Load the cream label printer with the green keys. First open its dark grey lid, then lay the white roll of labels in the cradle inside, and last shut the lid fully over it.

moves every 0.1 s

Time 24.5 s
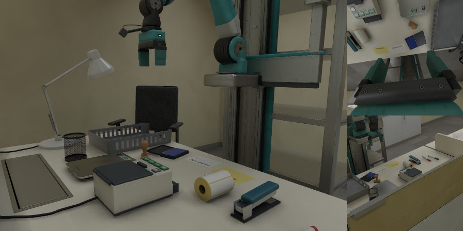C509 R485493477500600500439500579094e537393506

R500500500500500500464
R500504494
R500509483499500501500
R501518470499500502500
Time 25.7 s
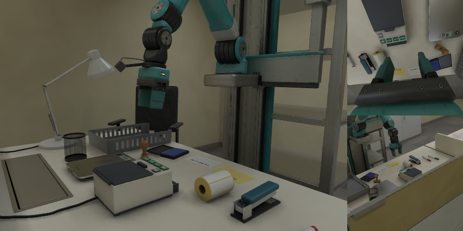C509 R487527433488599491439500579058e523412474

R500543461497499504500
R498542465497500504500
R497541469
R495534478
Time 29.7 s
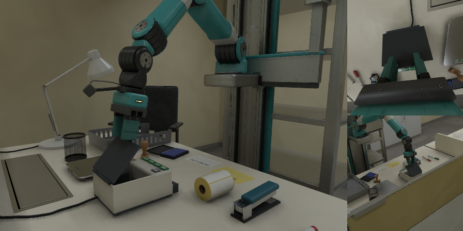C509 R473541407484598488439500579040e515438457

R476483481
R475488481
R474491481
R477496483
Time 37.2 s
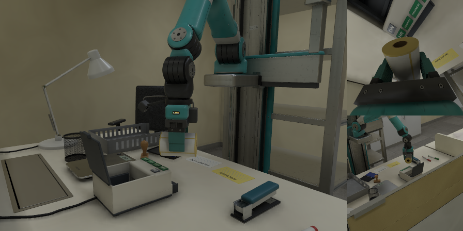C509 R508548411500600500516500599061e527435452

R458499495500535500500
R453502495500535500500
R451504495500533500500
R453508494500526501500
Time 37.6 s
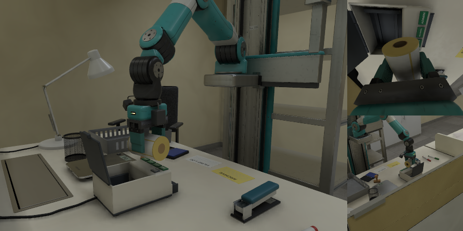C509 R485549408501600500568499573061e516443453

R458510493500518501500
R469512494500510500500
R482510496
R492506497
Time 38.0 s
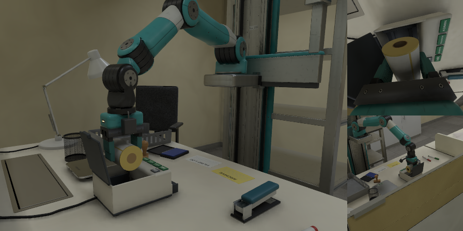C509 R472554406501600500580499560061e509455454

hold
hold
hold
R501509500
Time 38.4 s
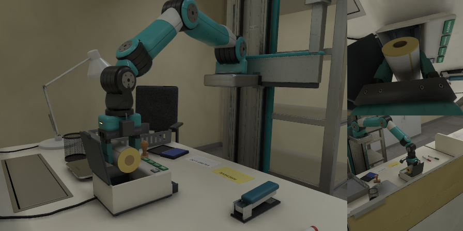C509 R471555406500600500580500560061e509456454

R501520500
R500528500
R500529499
R500527500
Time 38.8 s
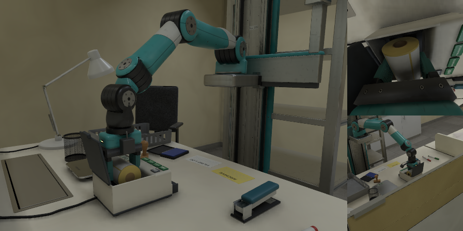C509 R471567406501600500580499560061e508465452

R500523500
R500517500
R500512500
R500507500
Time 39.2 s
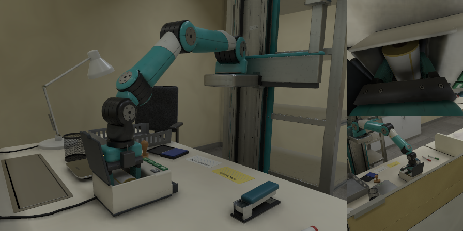C509 R471574406500600500580500560061e508473452

R500504500
hold
hold
R501500500500500500510
R501500500500500500509
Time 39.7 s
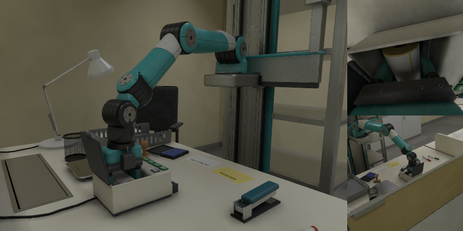C509 R471575406500600500580500560061e508474452

hold
R500500500
hold
hold
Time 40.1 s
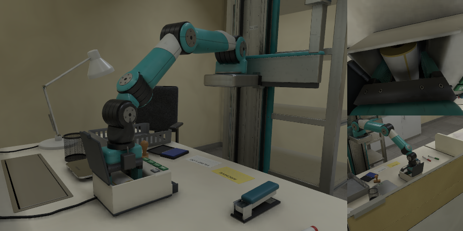C509 R471575406500600500580500560070e508474452

R500499500
R500494500
R500487500
R500474500
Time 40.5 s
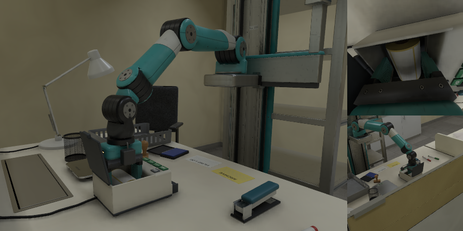C509 R471572405500600500580500560070e508471452

R500462500500498500500
R499454500499487502500
R499456500499476503488
R498459499498468504500
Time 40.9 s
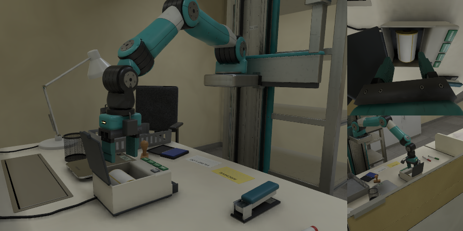C509 R471552405497600498563503578058e510455454

R498466498499465504500
R496469497499464505500
R495472495500465506500
R493473495501465506500
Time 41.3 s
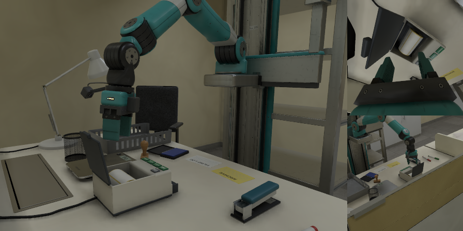C509 R469539404491599494513507599058e512444456

R491474493501464506500
R486476490501465506500
R482480486502466507500
R475488481502466507500
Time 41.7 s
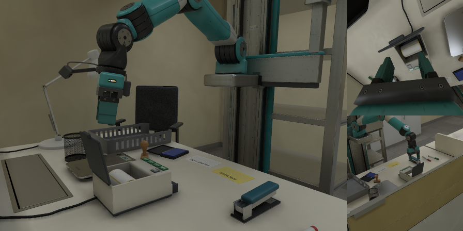C509 R462529399486598490460504592058e513441457

R472496479502470507500
R475503482501481505500
R483506487500493502500
R491505494
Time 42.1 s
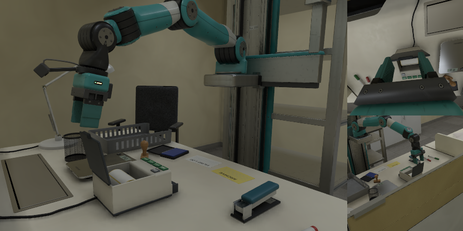C509 R453530392484598487440500580058e509454454

R497502498500500500500
hold
hold
R499504498
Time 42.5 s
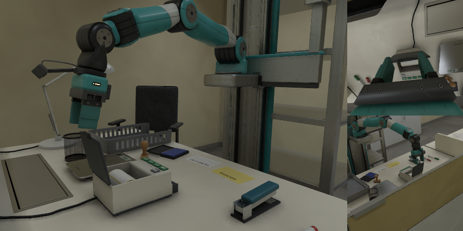C509 R452530392484598487440500580058e508456454

R497508497
R497510497
R498509498500500500494
R499507499
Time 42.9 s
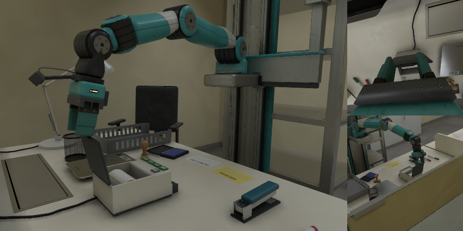C509 R451534390484598488440500580052e508462453

R500504500
hold
R500500500
R500500500500500500481
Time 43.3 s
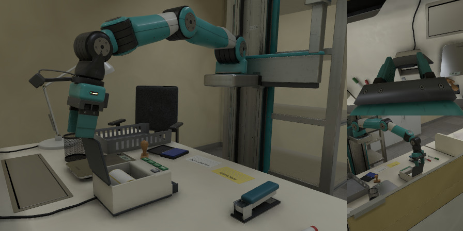C509 R451535390484598488440500580042e508462453

hold
hold
hold
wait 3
R503499502
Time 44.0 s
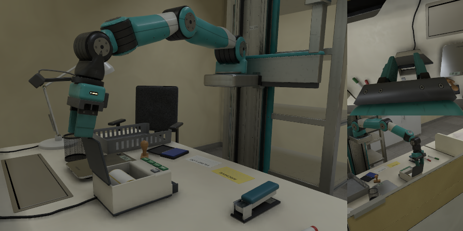C509 R451535391484598487440500580040e508462453

R507498504
R512497508
R517497512
R521499515500500500504
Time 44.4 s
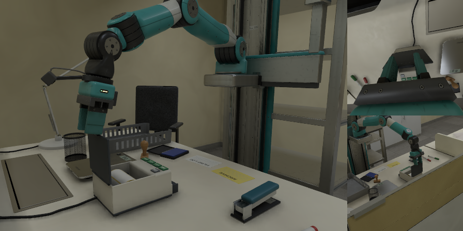C509 R456534395483598487439500579040e509452455

R524501517
R526505519501501499500
R527509519
R527515519
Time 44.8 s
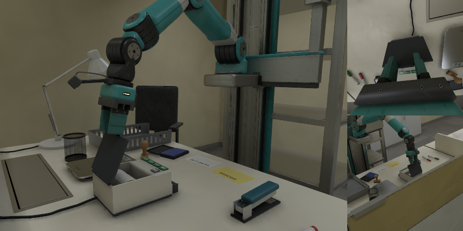C509 R466536402483598487439500580040e513440457

R526519519
R522523516
R520526514
R516527510
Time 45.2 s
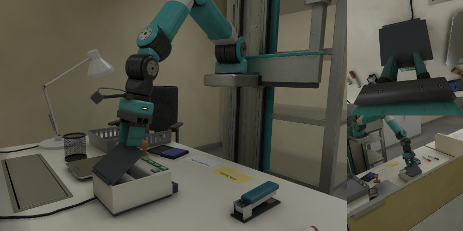C509 R476547410483598487440500580040e516438456

R512527507
R508524504
R506522503
R503518501
